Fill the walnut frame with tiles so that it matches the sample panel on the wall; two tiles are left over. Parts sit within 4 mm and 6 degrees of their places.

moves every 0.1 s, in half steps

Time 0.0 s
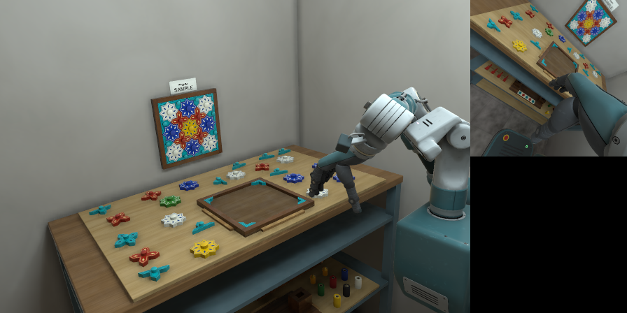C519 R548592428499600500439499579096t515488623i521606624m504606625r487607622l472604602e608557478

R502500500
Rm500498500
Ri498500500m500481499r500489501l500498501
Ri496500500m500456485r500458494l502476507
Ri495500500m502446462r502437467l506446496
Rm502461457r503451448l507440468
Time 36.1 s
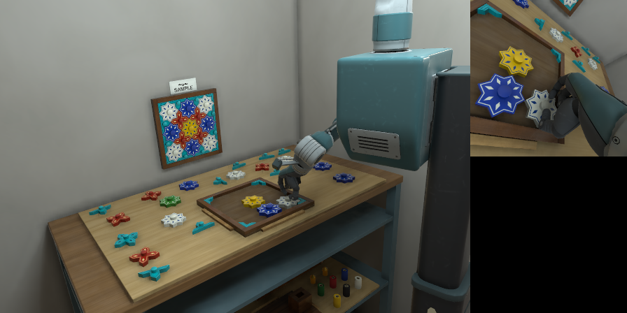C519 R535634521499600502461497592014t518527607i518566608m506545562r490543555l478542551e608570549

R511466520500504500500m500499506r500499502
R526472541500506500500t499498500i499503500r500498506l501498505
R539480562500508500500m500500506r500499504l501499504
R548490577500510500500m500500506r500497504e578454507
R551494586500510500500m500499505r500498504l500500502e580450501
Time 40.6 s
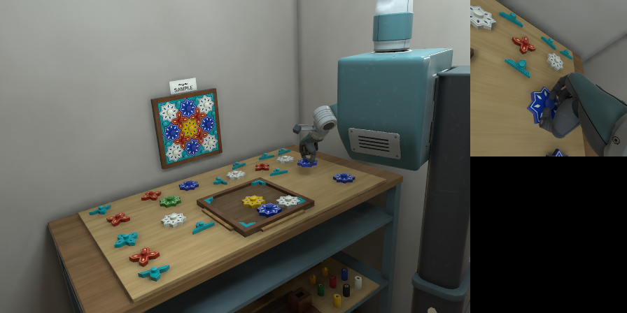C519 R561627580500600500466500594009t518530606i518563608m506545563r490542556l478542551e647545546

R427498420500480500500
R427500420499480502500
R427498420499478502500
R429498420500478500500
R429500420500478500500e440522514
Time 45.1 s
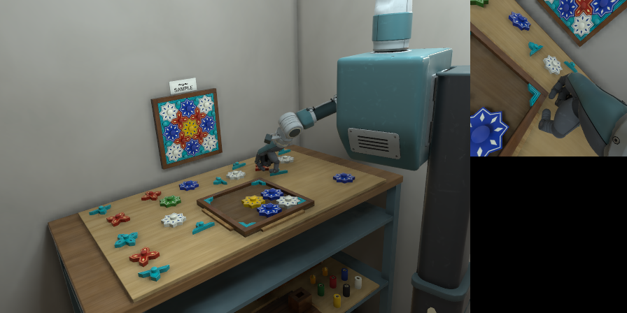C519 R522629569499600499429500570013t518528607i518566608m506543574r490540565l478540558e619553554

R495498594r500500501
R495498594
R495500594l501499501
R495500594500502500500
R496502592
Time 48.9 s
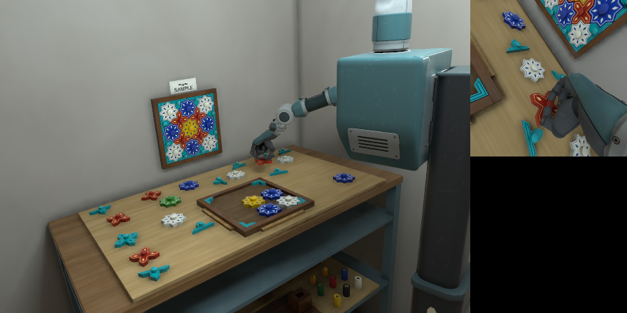C519 R520627595500600501409500541004t517533606i518560608m506544563r490542557l479541552e614550555

R499498409498464499500e522500499
R500498411500464500500e520502498
R500496411500464500500e516502498
R500498411498464499500e512502498
R500500411498464499500e510506498
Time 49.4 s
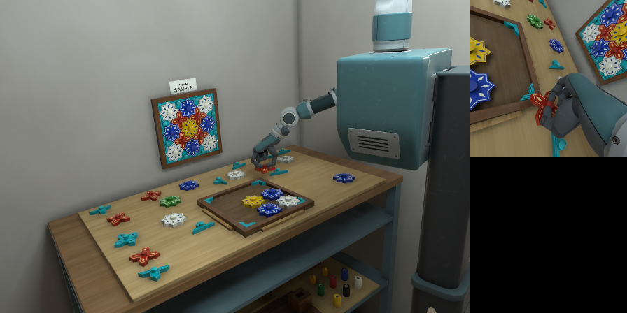C519 R520627574500600501401500512005t517533606i518560608m506545563r490542556l478542551e619550554

R500498411499464502500e503504499
R500498411499466502500
R500498411498466499500
R501500409498464499500
R499498410500464500500
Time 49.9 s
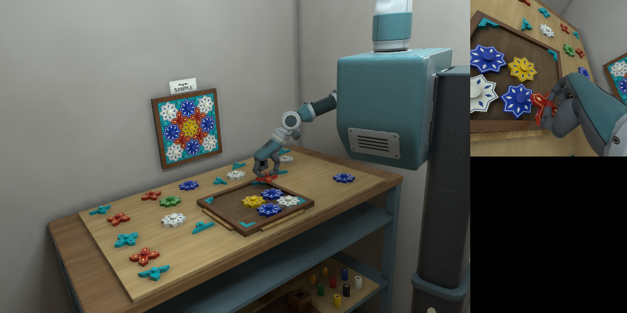C519 R520627549500600500403500476005t517533606i518560608m506545563r490542556l478542551e620551554

R500500411500464500500
R500502413498464499500
R500506422498464499500
R499510435499466502500
R500514452499470502500e478510500
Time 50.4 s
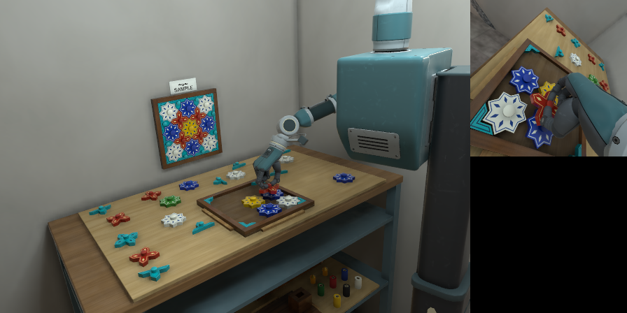C519 R519629528500600500416500445005t517533606i518560608m506545563r490542556l478542551e615554554

R501514472500474500500
R499510487
R500502496498496499500
hold
hold
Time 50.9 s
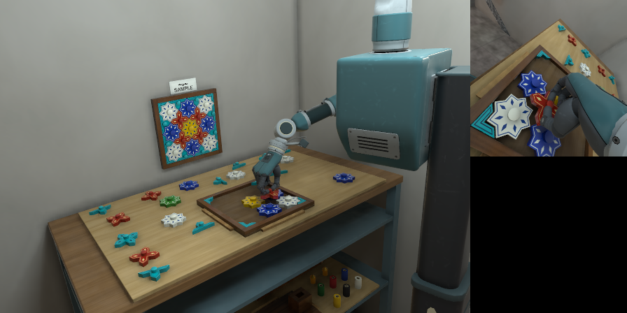C519 R519631525500600500423500436005t517533606i518560608m506545563r490542556l478542551e612555554

hold
hold
R499500497
R501502498
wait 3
R500504496499502502500
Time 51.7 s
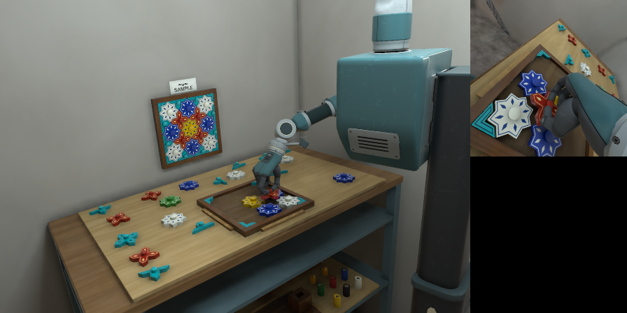C519 R520631525500600499423500436005t517533606i518560608m506545563r490542556l478542551e612555554

R500510494498506504500
R502512494
R502512496
R499512497
R500514496
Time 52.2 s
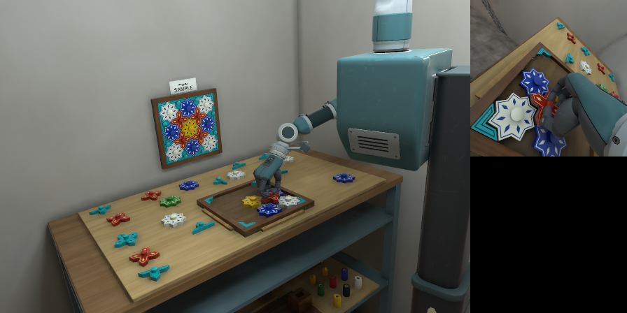C519 R520634524498600499422498438005t517533606i518560608m506545563r490542556l478542551e613557553

R500514496
R500512496
R499510497
R501510498
hold
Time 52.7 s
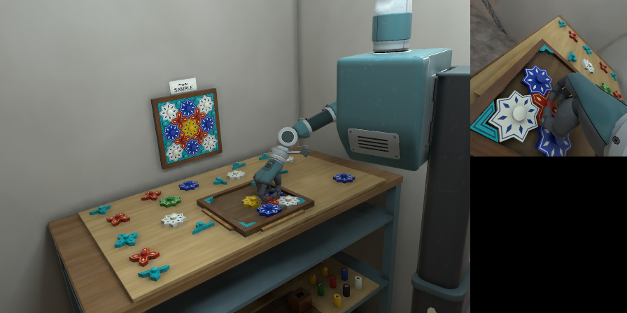C519 R519638524498600499422498438005t517533606i518560608m506545563r490542556l478542551e612559553

hold
hold
R500500496t501503499i501496498
Rt500499500i500499500
Ri500501500
Rt500498500i500502500
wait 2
Ri500501500m500500501r500500501l500500501
Rm500499505r500500503l500498504
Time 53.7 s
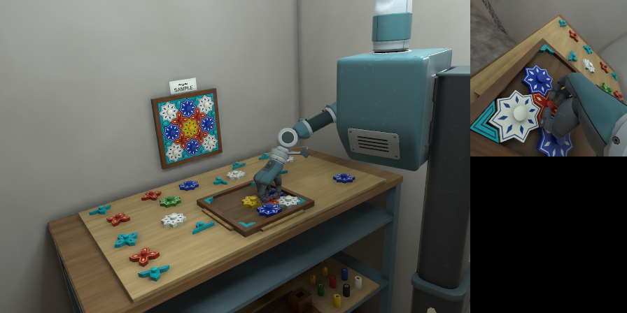C519 R520639524498600499422498438008t518531606i518562608m506545563r490542556l478542551e612559553

R501490498t500499500i499503500m500499505r500500503
R501474498m500499504r500500503l501498502
R500464504t500499500m500499504r500500503l501499502
R503462514500502500500t500499500m500499504l501499503
R508468534501506498500t500498500i500501499m500500504r500500502l501499503
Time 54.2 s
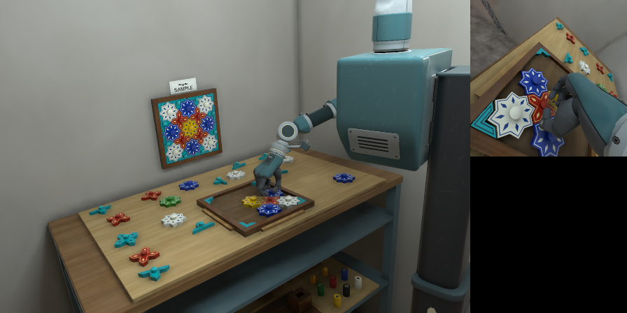C519 R520632526498600499421498438010t518530606i517565608m506543571r490542561l479539556e614556553

R512476559501510498500m500500503r500500502l500500502e523480503
R516484581500510500500i500501500r500500502l500500502e523484501
R518492597500510500500r500500502
R520498602500510500500
R521500604500510500500r500499501l500500501
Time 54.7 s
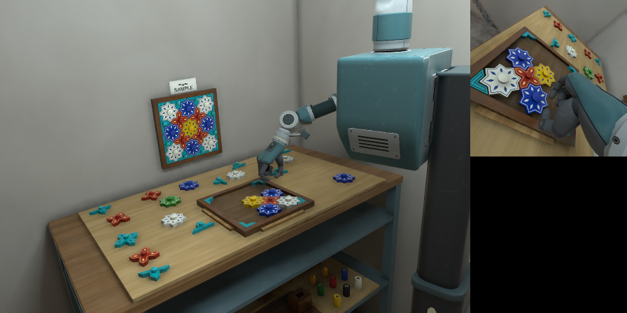C519 R524629549499600499416498446012t518528606i517566608m506543574r490542564l479539559e620554553

R521498604503510499500
R521498604503510499500r500499501
R519498604500510500500e484502502
R519500605500510500500r500499501e473504502
R518502603503512499500e464508502
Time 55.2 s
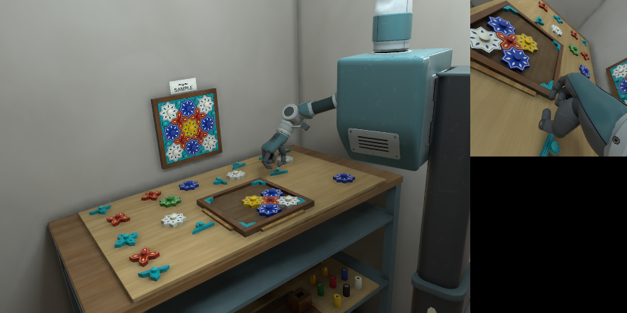C519 R530629578499600499411499454012t518528606i517566608m506543574r490541566l478539560e618555554

R520512593503512499500e459514500
R515522572503510499500
R509530545503508499500
R504526521503506499500
R502512505
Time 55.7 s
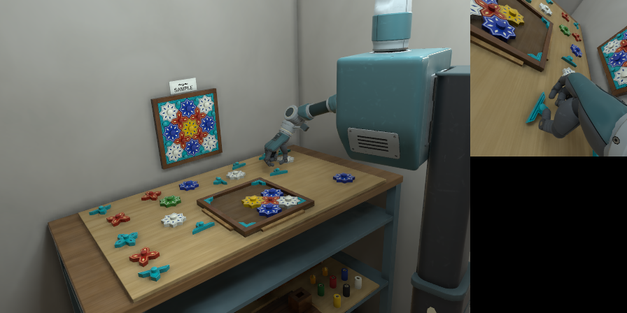C519 R534635596500600500408500462012t518528606i517566608m506543574r490540566l478539560e609559553

hold
hold
R502498496500500500500
hold
R500506496
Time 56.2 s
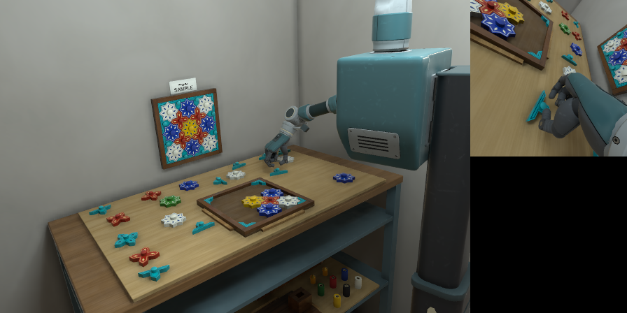C519 R534635596500600500407500462012t518528606i517566608m506543574r490540566l478539560e608559553

R500520494
R500526494t500501500i500499500
R500522496t500503499i500497499m500500499r500500499l501500499
R502512496t500502500i500498500m500500501r499500500l501500500
R502504496t500501500i500498500m500500501r499500500
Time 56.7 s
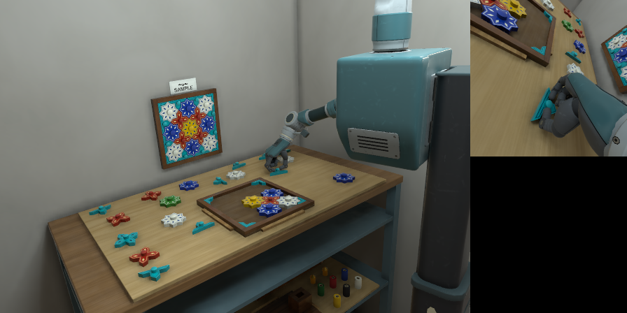C519 R534641596500600500407500462009t518530606i518564607m506543573r490540565l479539559e606562552

Rt500503499i501497499m500501499r500500499l500501499
Rt500506498i501494498m500500497r500500497l500500497
Rm500500497l501500497
Rt501505498i501495498m500500497r500500497l501500497
R500490496m500500497r500500497
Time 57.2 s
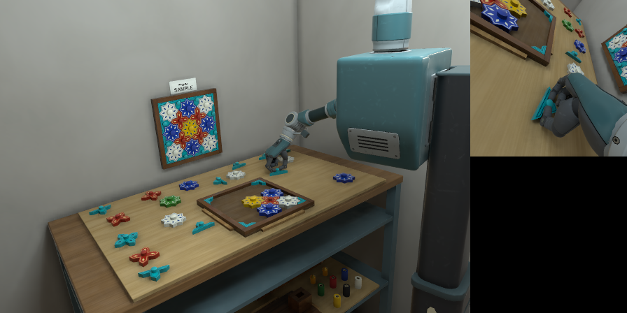C519 R534641596500600500407500462004t518534605i518561607m506543570r490540562l479539556e606562552

R500476496t501505498i501495498m500500497l500500498
R500466494500504500500i501494498m500500497r500501497l500500498
R499462491500508500500t500505499m500500497l500501498
R493458480500516500500t500506498m500500497r500501497l500501498
R482454460501526498500e547462507
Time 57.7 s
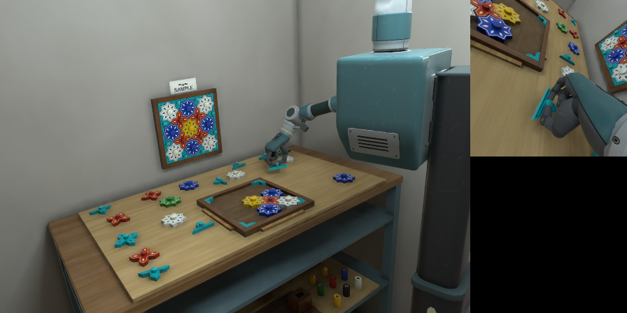C519 R533633594500600500405500468003t518534605i519561607m506543565r490541558l478540553e613558553

R471460434501532498500i500493497m500501498r500501498l500501498e547460507
R460474409500534500500e535466504
R453490400500532500500e516470504
R452496402500532500500i501493497m500501499r500501499l500501500e498474506
R455498405498532499500e488490504
